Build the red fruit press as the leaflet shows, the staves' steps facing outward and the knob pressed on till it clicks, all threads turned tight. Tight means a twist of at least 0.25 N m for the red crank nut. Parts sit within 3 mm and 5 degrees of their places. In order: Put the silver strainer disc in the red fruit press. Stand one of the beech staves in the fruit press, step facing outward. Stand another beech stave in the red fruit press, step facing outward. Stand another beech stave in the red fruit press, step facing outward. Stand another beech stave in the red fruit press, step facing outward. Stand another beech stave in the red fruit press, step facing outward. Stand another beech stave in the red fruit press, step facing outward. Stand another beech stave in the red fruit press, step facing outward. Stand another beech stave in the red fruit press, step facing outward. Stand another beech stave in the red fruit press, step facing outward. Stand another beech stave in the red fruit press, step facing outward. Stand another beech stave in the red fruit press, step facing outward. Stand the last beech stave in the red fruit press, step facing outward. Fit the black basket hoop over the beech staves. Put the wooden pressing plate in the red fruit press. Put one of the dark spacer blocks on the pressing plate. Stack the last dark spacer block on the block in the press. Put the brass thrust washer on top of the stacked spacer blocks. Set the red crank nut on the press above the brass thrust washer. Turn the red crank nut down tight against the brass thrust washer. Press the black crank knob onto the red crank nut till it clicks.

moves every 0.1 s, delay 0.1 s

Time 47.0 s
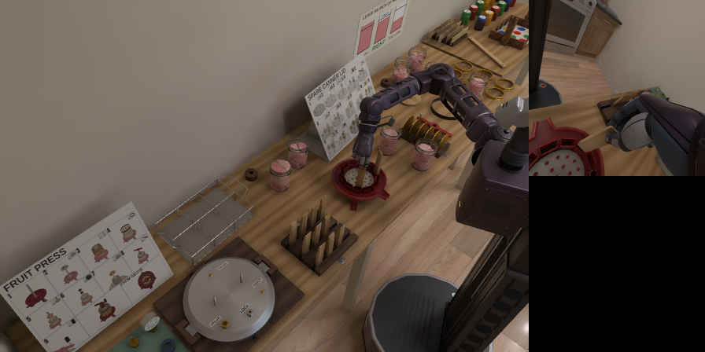C547 R586781523500600500473500404004t513531605i520548605m505546606r492534551l482534546e650725570

R495504498500496500500
R497503498
R500502499
R501502499
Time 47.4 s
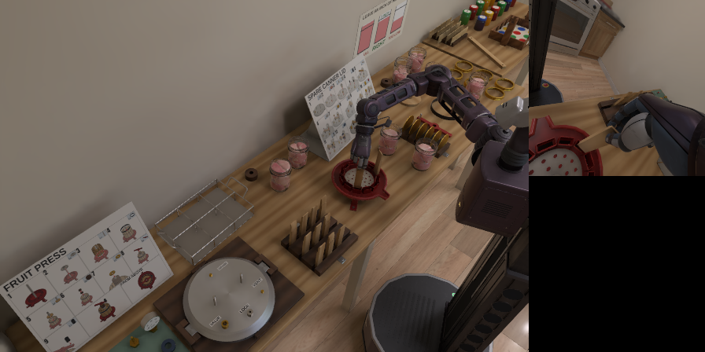C547 R585782523500600500477500403004t513531605i520548605m505546606r492534551l482534546e648727569

R501504499
R500506498
R501508499500500501500
R502510499500500502500
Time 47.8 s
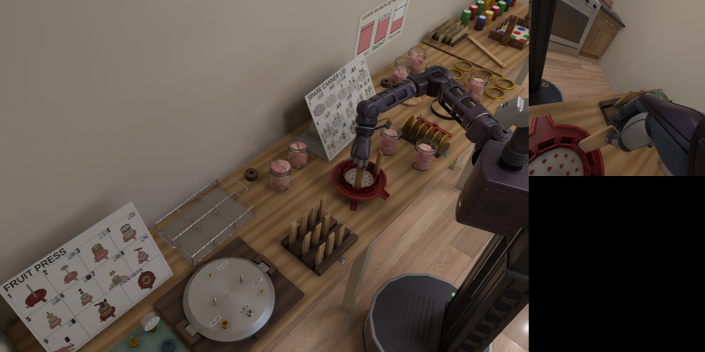C547 R585784523500600500477500403003t513531605i520548605m505546606r492534551l482534546e648727569

R504511499500500503500
R504511499500500503500
R504509500500500503500t499505498
R502506500
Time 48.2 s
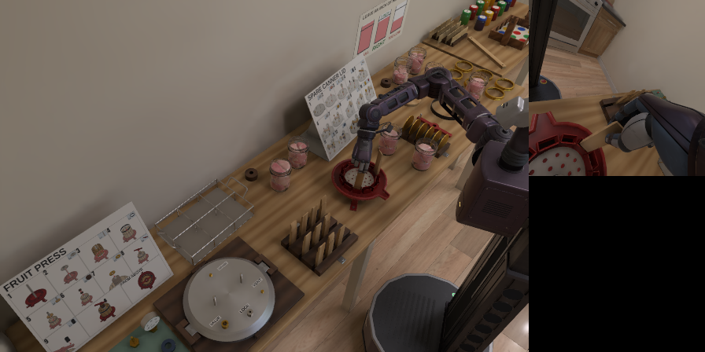C547 R586787522497600500477499403003t513530605i520547605m505545604r492534551l482534546e649730570

Rt499507498i499499500m500500501
hold
hold
R500498500e501495500
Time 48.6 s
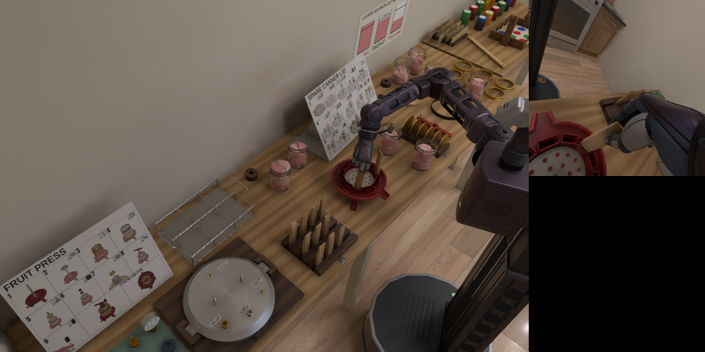C547 R587788522494600500477498403003t513529605i520546605m505543603r492534551l482534546e651730571

R500492500
R499492499
hold
hold
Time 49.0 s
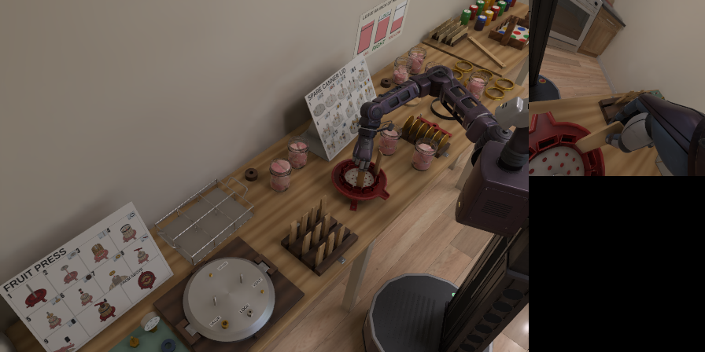C547 R586786523495600500477499403004t513530605i519547605m505546605r492534551l482534546e651728571

hold
R497500496500498500500
R493500493500496500500
R494501494500496500500
hold
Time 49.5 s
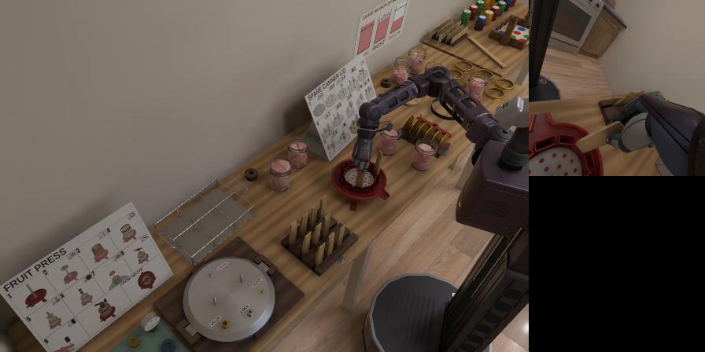C547 R585786522495600499480499402004t513530605i519547605m505546605r492534551l482534546e648728570

R501502499
R501503499t498506498
R500505499
R500507499
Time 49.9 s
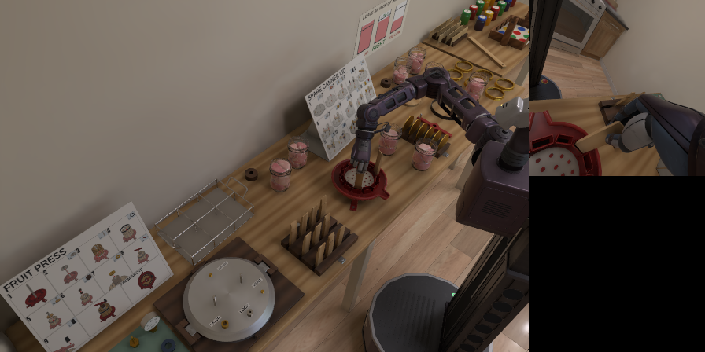C547 R585787521495600499481498402004t512530605i519547605m505546605r492534551l482534546e648729569

hold
R500502499
R500500499
hold
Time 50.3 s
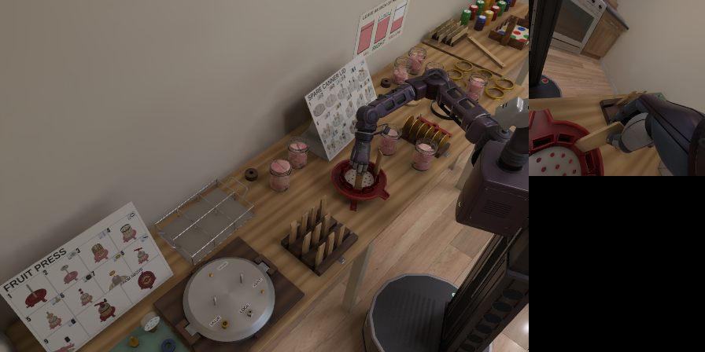C547 R584789521495600499481498402004t512530605i519547605m505546606r492534551l482534546e647730569

hold
R502504500504501501500
R504508501508501501500
R505510501510501501500
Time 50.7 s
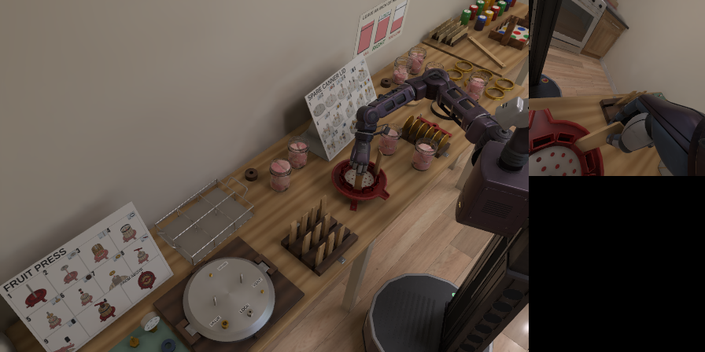C547 R584789522495600501481500402004t512530605i519547605m505546606r492534551l482534546e647730569

R504508500510501502500
R503505500t501506499
R502502499
R501501500501500500500
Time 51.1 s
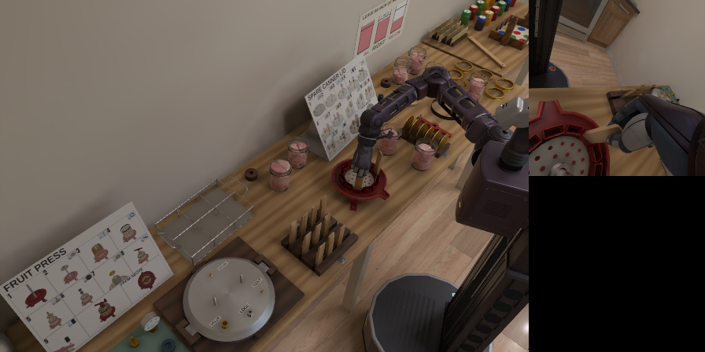C547 R586793522493599513480511403005t511530605i519547605m505547606r492534551l482534546e647728569

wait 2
Rt500503499i500499500m500498499
Rt500501500i500500501m500499500
Rt500498500i500502500m500502500
Rt500496500i500505500m500505500
Rt500492499i500510499m500509499r500500501l500500501
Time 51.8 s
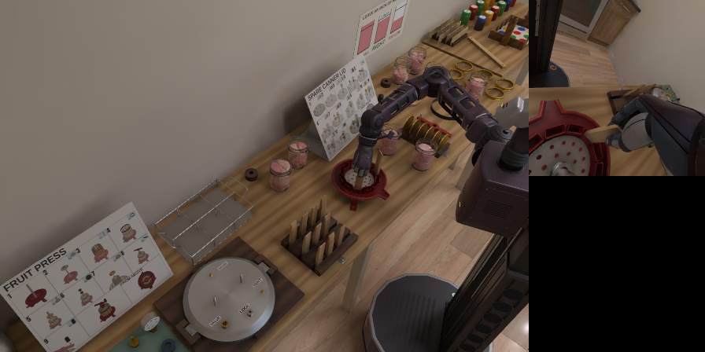C547 R586793523493599514479512403006t512529605i519547606m505547606r492534551l482534546e647728569

Rt501494499i500510499r500500502l500499502
R500500498t501497500i500504500m500504500r500499502l500499503
Rt501500500r500500502
hold
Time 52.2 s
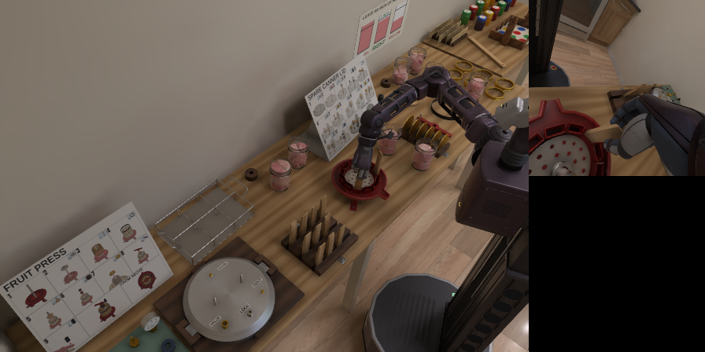C547 R586793523493599514480512403022t512522605i519557605m505556605r492534553l482533548e647728569

Rr500500502l500500501
R500486499e502491500
R500462499e506479500
R498450497500504500500
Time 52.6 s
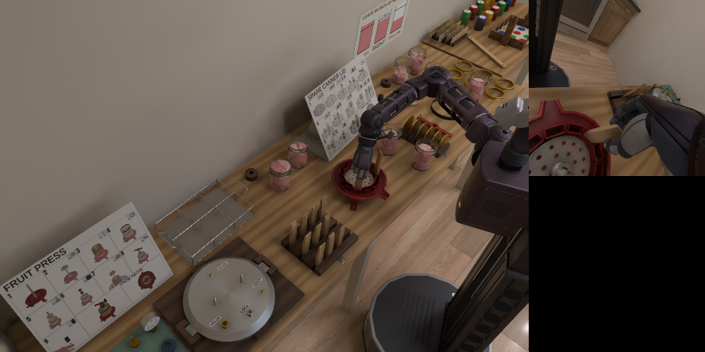C547 R586791523493599514480512403021t513523605i519556605m505556606r492534555l482533549e647727569

R494454494499512500500
R489472491498520500500
R485490489498525501500
R484502488498528502500e494487494
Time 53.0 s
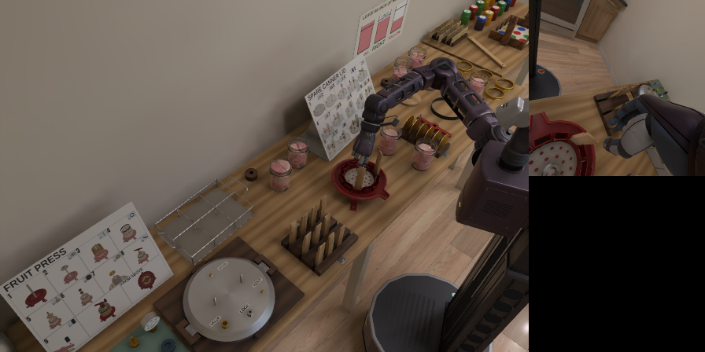C547 R584774521495599513465511407020t513523605i519556605m505556606r492534555l482533549e649718568

R484507488498529502500
R484507488498528502500
R484508488498528501500
R485508488498528501500
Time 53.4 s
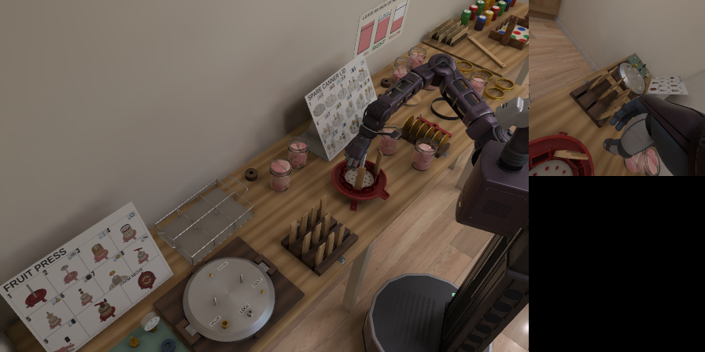C547 R577776517498599512432507427020t513523605i519556605m505556606r492534555l482533549e645713565

R485508488498529501500
R484508488498529502500
R484508488498529502500
R484508488498529502500
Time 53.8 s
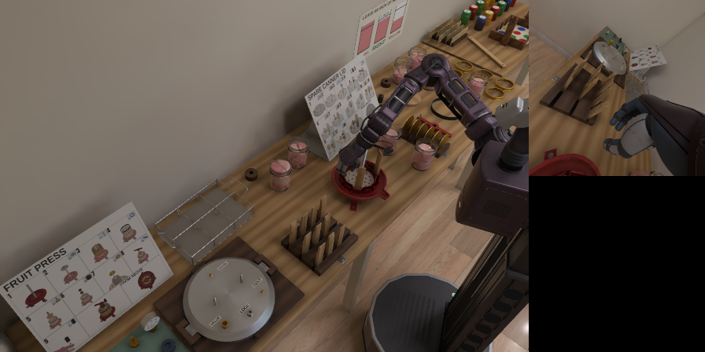C547 R571780512501599510409505459020t513523605i519556605m505556606r492534555l482533549e637710560

R484507488498529502500e475505483
R484507488498528502500
R484507488498529502500
R484508488498529502500
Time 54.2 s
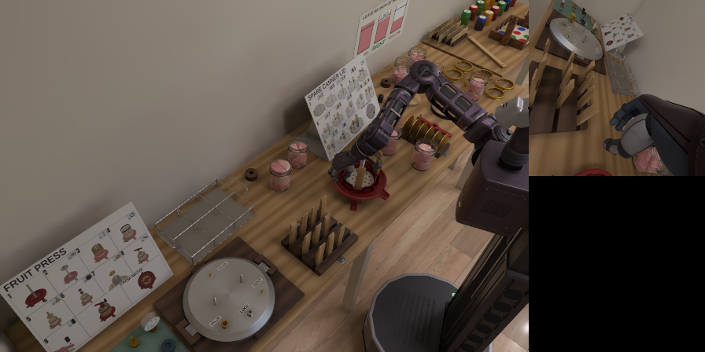C547 R564783508502600507400502499020t513523605i519556605m505556606r492534555l482533549e627713553

R485508488498529502500
R485508488498528502500e476507473
R485508488498528502500e476500467
R485508488498528502500e477498464
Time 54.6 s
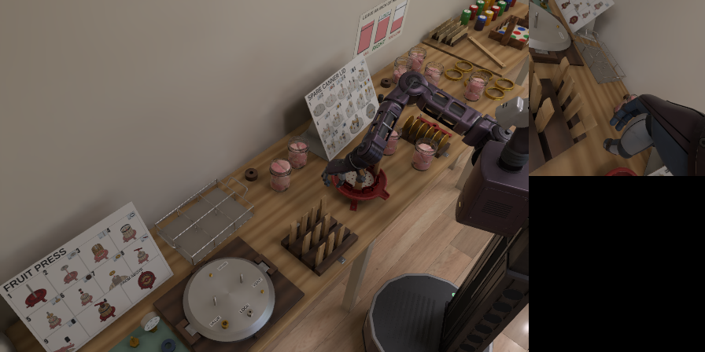C547 R558786504502600503406500534020t513523605i519556605m505556606r492534555l482533549e616717544

R485507488498528501500e479497462
R488506490499522501500e484498468
R494502494500512501500e492498482
R499500498
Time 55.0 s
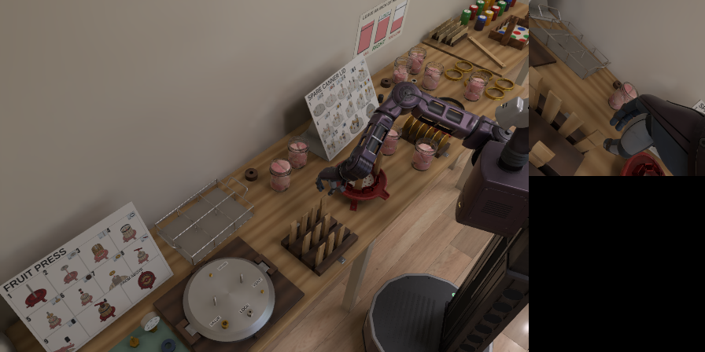C547 R551790499500600500428501569020t513523605i519556605m505556606r492534555l482533549e608716530

hold
hold
R501511499
R501522499
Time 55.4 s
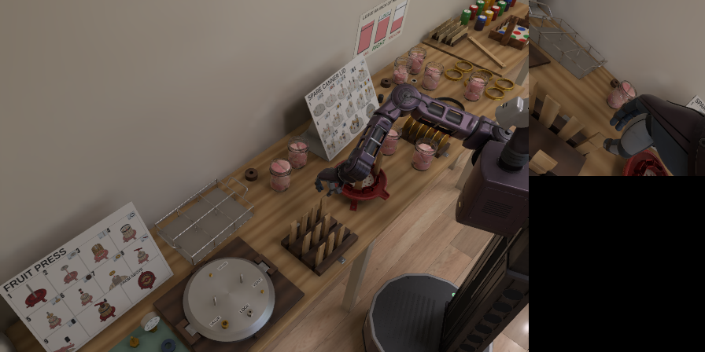C547 R551790499500600500430500572020t513523605i519556605m505556606r492534555l482533549e607716528

R501525500
R500520500
R500512499
R501505499
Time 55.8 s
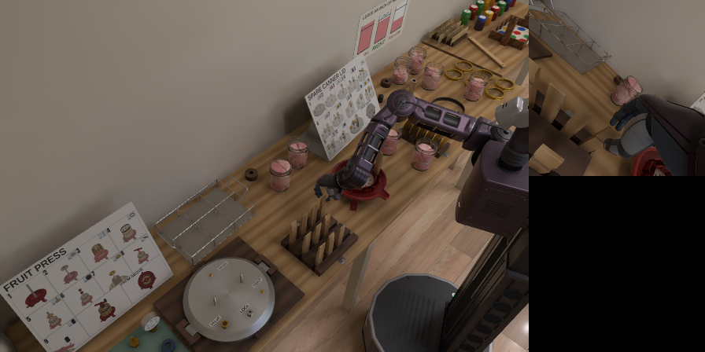C547 R551798499500600500430500572020t513523605i519556605m505556606r492534555l482533549e606722528

R501500499
hold
hold
Rt500505500i501496500m500494500
hold
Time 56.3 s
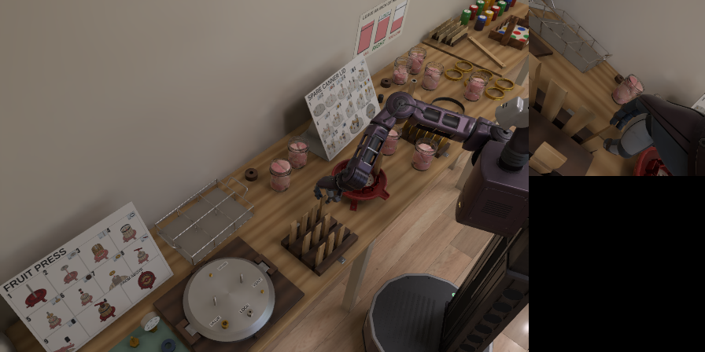C547 R551800499500600500430500572020t513523605i519556605m505556606r492534555l482533549e606723528

Rt500505500i500495500m500494500
Rt500505500i500495500m500494500
Rt500505500i500495500m500494500
Rt500505500i500495500m500494500
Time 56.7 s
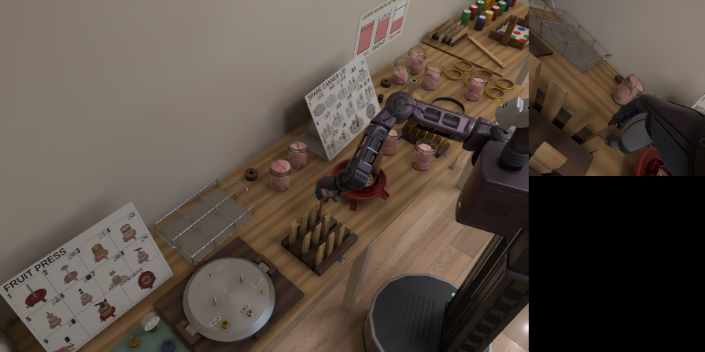C547 R551800499500600500430500571007t513529605i520549605m505547606r492534555l482533549e606723528

Rt500500499i500495500m500499499
Rt500500499i500495500
Rt500508498i499498499m500496498
Ri499500499r499500498l501500499
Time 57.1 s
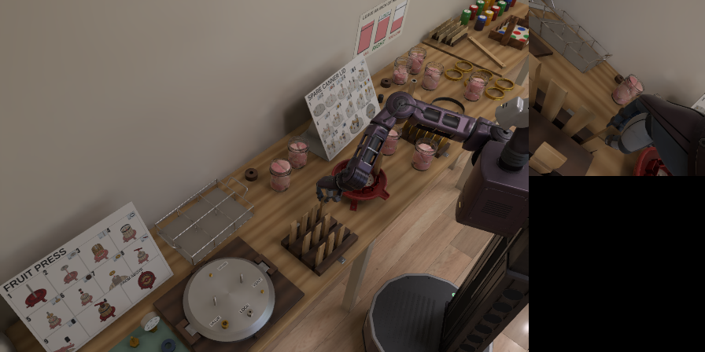C547 R551800499500600500430500571005t513528605i521545606m505546606r492534555l482533549e606723528

R501485500500499500500t501509498l501500498
R502461502500498500500t501507498i499498499r500500497e509471506
R507448512500492500500l500500498
R517455525500482500500t500506498r500501498
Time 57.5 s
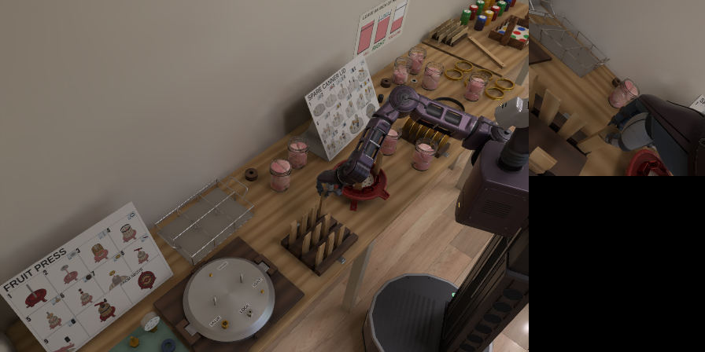C547 R551790500500600500428500570003t513531605i520547606m505546606r492534553l482533548e607718529

R523467538500474500500
R525476542500471500500e550483554
R526479542500470500500e555487550
R526479541500470500500
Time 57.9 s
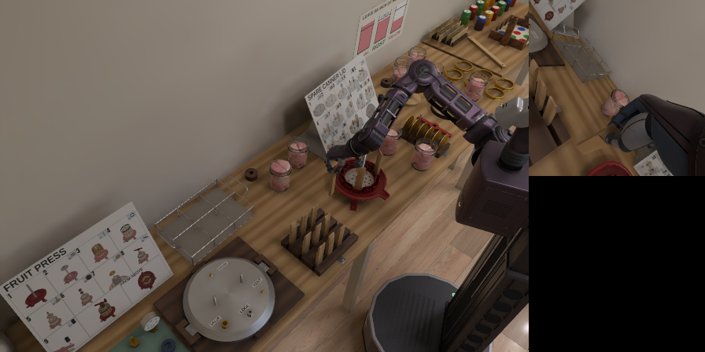C547 R560777515500600500408500540003t513530605i520547606m505546606r492534551l482533547e623707547

R525479541500471499500e559504542
R525480541500471499500e557512536
R526480542501470500500e556514529
R528480540501470500500
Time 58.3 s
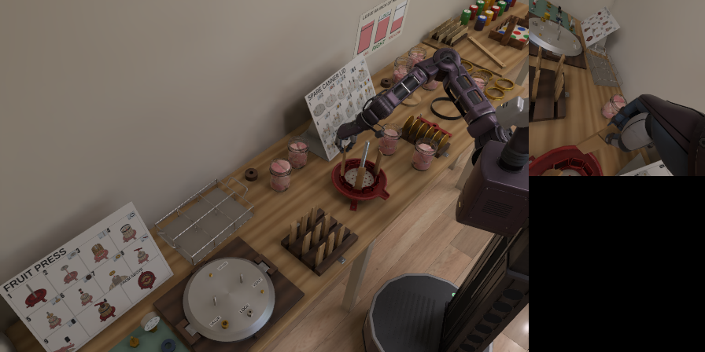C547 R570769533500600499400500500003t513530605i520547606m505546606r492534551l482533547e647707565

R533479535501470500500
R538479528500469500500
R545480523500469500500
R549480518501469499500
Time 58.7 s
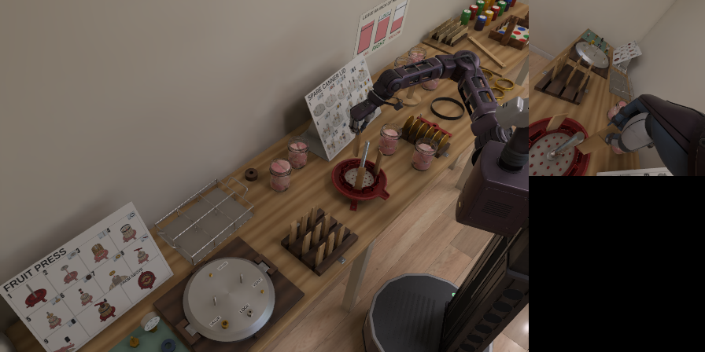C547 R582762545499600500407499464003t513530605i520547606m505546606r492534551l482533547e668714572

R546494513501473499500
R534519508501480499500
R520539504501488499500
R509544499e505511501
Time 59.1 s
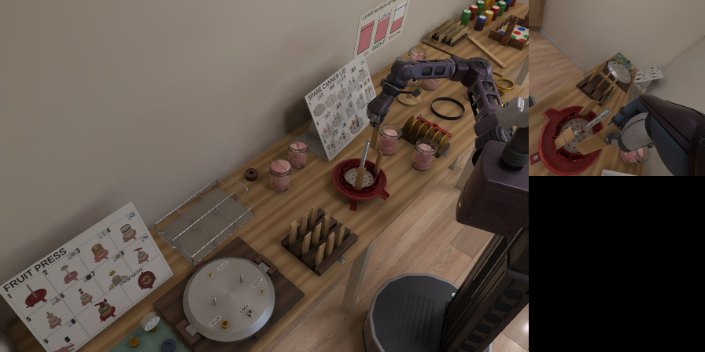C547 R600760552499600500425499433003t513530605i520547606m505546606r492534551l482533547e681722574

R503541496
R501536494500500499500
R501526495
hold
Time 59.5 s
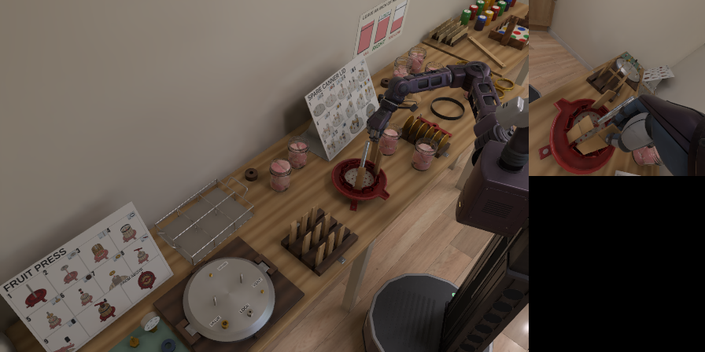C547 R602777551500600500429500430003t513530605i520547606m505546606r492534551l482533547e683726575

R500503499
hold
Rt499506499i500497499l500501499
R500499499500499500500
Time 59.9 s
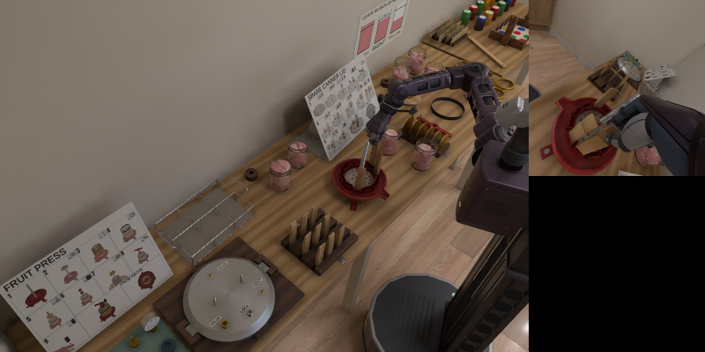C547 R602781551500600500429500430003t513530605i520547606m505546606r492534551l482533547e682727575

R498501498500496500500
R497504497500493500500
R498505497500494500500
R499505498
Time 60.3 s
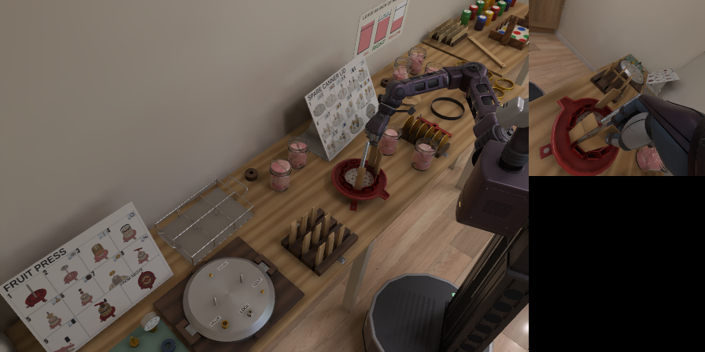C547 R602781550500600500432500426004t513530605i520547606m505546606r492534551l482534546e680727575

R500506499
R500508499
R501509500500500501500
R503510500499500502500
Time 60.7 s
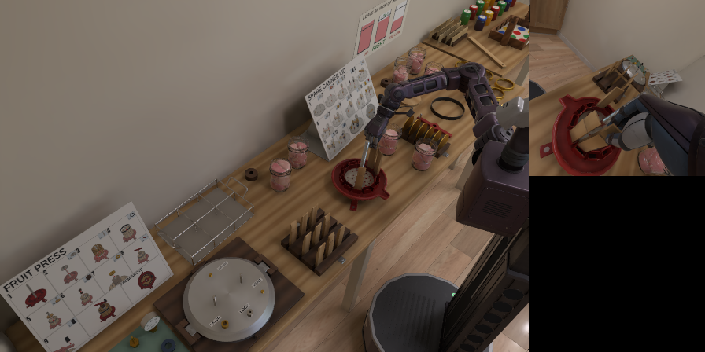C547 R602784550500600500434500425004t512530605i520547606m505546606r492534551l482534546e679728575

R503511501499500502500
R503510501499500502500
R502507500
hold
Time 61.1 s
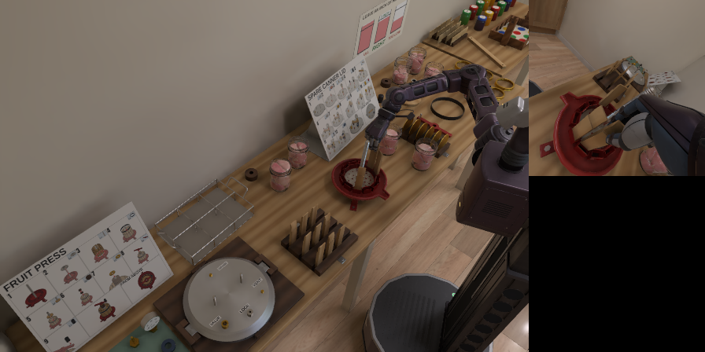C547 R603788551497600498434496425003t512530605i520547606m505546606r492534551l482534546e681730575

Rt502507498
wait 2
R500497499
R500492499
R499491499
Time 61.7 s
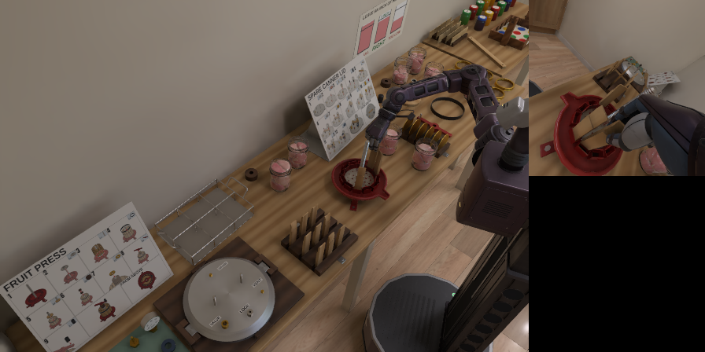C547 R603787551497600498434497425003t512530605i520547606m505546606r492534551l482534546e682730575

hold
hold
hold
R502501503500501500500
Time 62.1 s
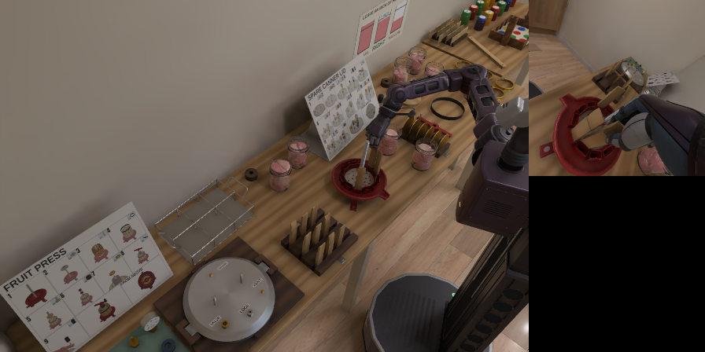C547 R603785551497600498434497425004t512530605i520547606m505546606r492534551l482534546e682729575

R504502507500502500500
hold
R501501502500501500500
R500502499
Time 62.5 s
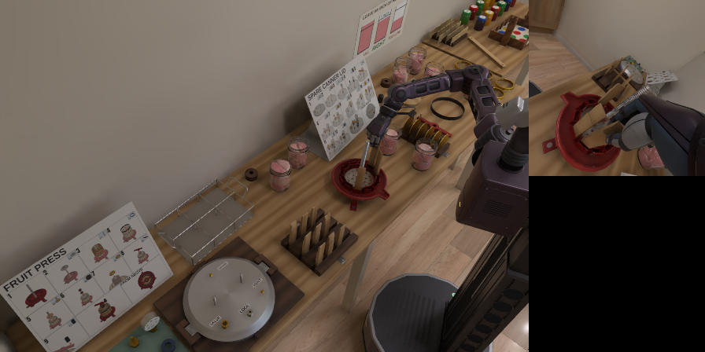C547 R604786553497600498433496426004t512530605i520547606m505546606r492534551l482534546e683730575

R500503499
R500505499
R500507499
hold
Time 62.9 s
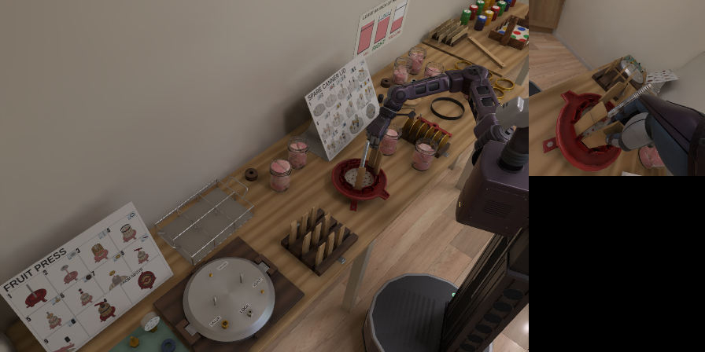C547 R604788553497600498433496426004t512530605i520547606m505546606r492534551l482534546e683730575

R500503499
Rt502507498
hold
hold
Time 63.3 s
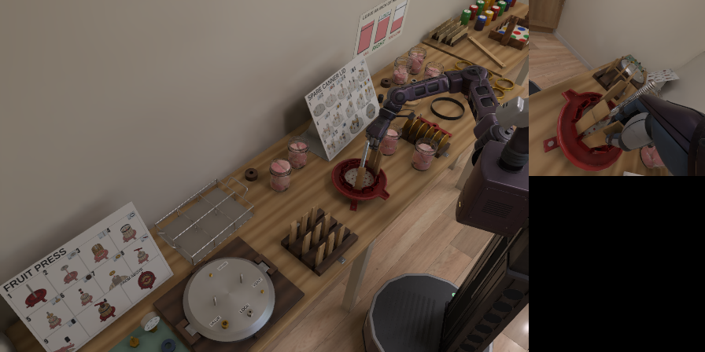C547 R604789553497600498433496426004t513530605i520547606m505546606r492534551l482534546e683731575

R499503496502500499500
R497507493505500498500
R496509492506500497500e488493500
R497508493506500497500e488494500
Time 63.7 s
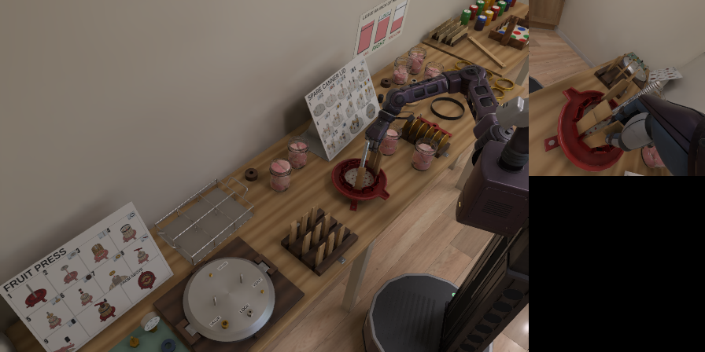C547 R603791552498600501433499426004t513530605i520547606m505546606r492534551l482534546e682731575

R498505495
hold
hold
hold
R500500499t501503499i500498499m500498499
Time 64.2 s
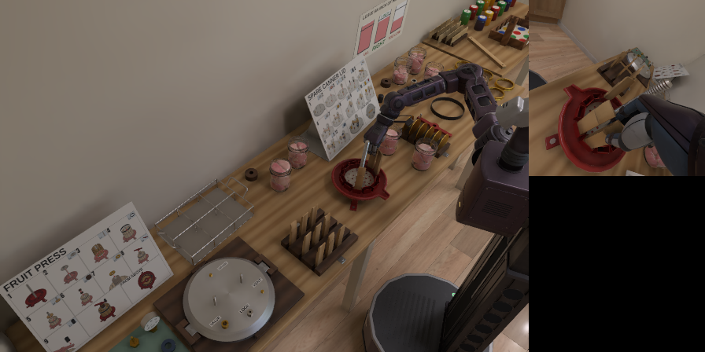C547 R602793550501600506433505426004t513530605i520547606m505546606r492534551l482534546e678729575

Rt499500500i500499500m500499500
Rt500498500i500502500m500502500
Rt500496500i500505500m500505500
Rt500491499i500510499m500511499r500500501l500500501
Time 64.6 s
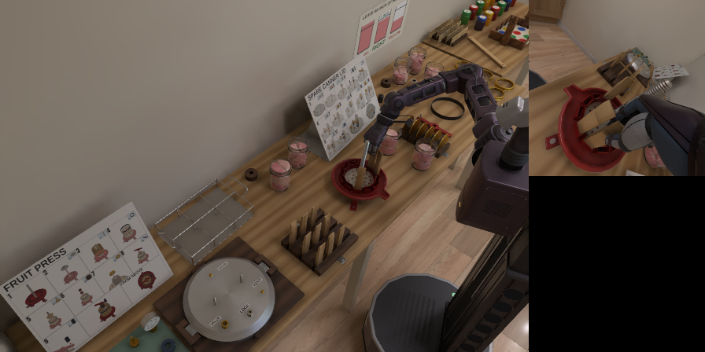C547 R602793550501600506433505426006t512529605i521548606m506547606r492534551l482534546e678729575

Rt500493499i500507500m500509499r500500502
Rt500497499m500505499l500500501
Rm500501500r500500502l500500501
Rt500501500r500500502l500500501
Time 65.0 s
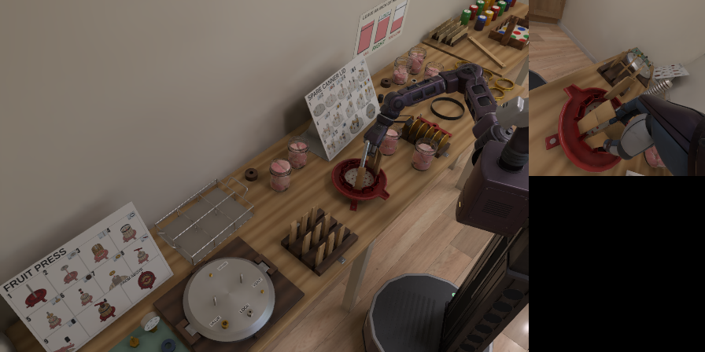C547 R602793550501600506433505426022t512522604i521556605m506556605r492534553l482534547e678729575

Ri499499500l500500501
R500486499m500499500r500500501l500500501
R500462499l500500501
R499442499501501500500r500499501l501499502
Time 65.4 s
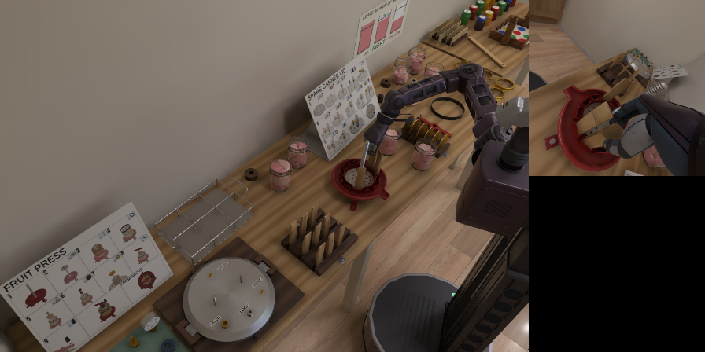C547 R602789551501600506433505426020t512523604i520555606m506556605r492534555l481534548e679729575

R498436498
R487446493500507500500e491478497
R469463487499516500500e477474496
R454485482499523500500e465477495
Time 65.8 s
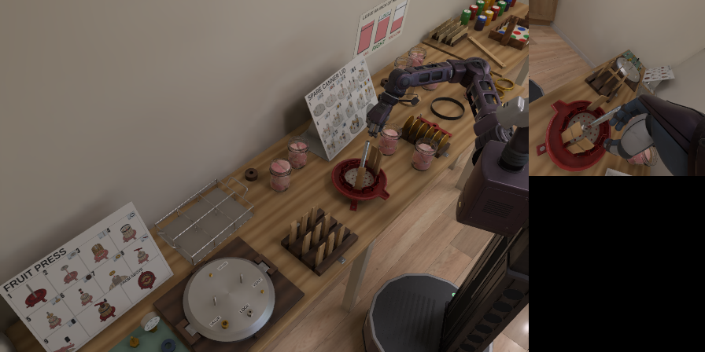C547 R599766549501600506427505431020t512523604i520555606m506555605r492533556l482533550e680722574

R448504479499527501500
R450515474500528501500
R454519469500529502500
R460519464499529502500
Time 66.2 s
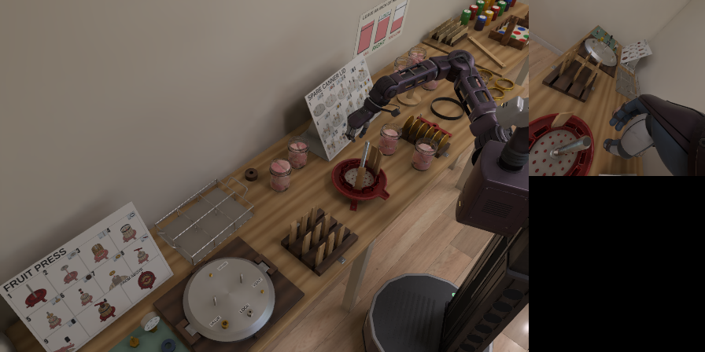C547 R579767540503600505407505463020t512523604i520555606m506555605r492533556l482533550e663713571

R466520459499529502500
R469520455499529502500
R470519453500529502500e444497466
R470519453500529502500e443502460
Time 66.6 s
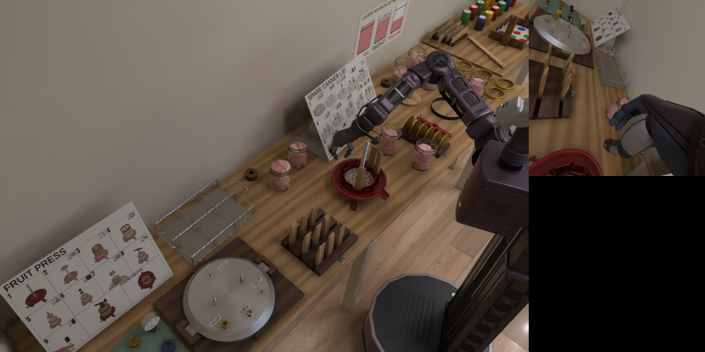C547 R566774527503600503400503498020t512523604i520555606m506555605r492533556l482533550e641708562

R471519453499529502500e445506454
R472519454499529502500
R472518453499529502500
R472518453500529502500
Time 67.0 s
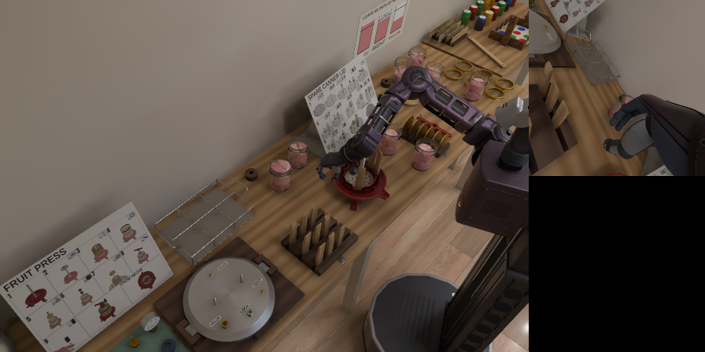C547 R554782508502600501407501538020t512523604i520555606m506555605r492533556l482533550e618711544

R471518453500529502500
R478515462499523502500
R490507480499511501500
hold
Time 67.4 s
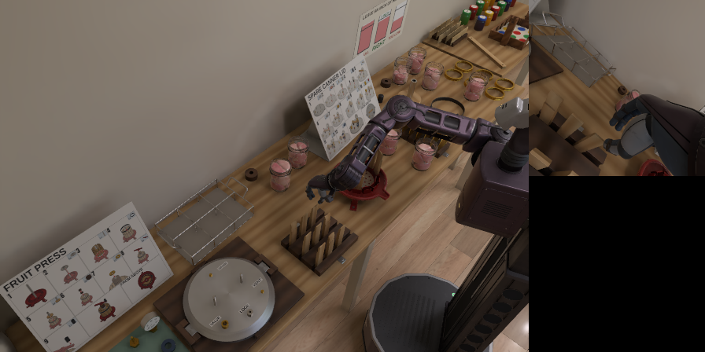C547 R542789490500600500428500570020t512523604i520555606m506555605r492533556l482533550e603720520

hold
hold
hold
hold
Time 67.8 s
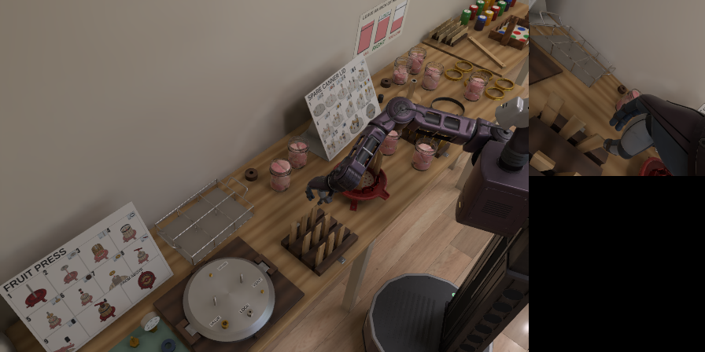C547 R542790489500600500430500571020t512523604i520555606m506555605r492533556l482533550e603721519

R501511499e499513503
R501522499e497524502
R500526499e498530503
R500521499e498526501
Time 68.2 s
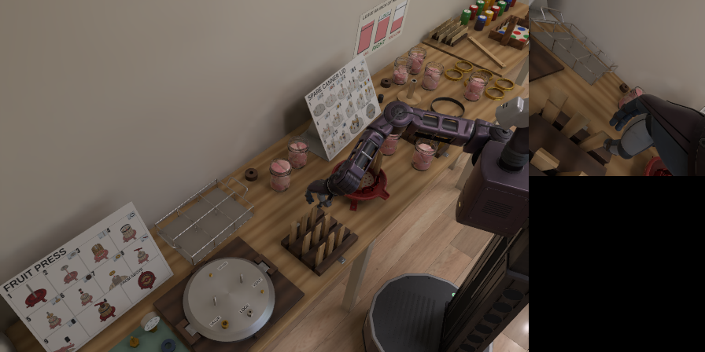C547 R542795489500600500430500571020t512523604i520555606m506555605r492533556l482533550e602726519

R501512499e500518503
Re500506501
hold
R501500499
